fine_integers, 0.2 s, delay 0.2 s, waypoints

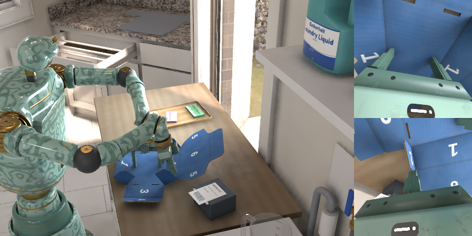R 642 -112 80, 25 0 -97, -5 100 -2, 0. L 516 10 16, 0 -10 -99, 100 2 0, 94. Base. Camera 813 -1419 1057, -10 86 -49, 99 9 -3
64220,-11248,8023,-790,28882,-130,0,51632,1036,1558,21430,21902,-1101,9373,0,0,0

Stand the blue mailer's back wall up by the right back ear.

59285,-11215,7489,-701,27000,-115,45,51650,1057,207,21441,21793,-1052,9420,-12,-7,-6
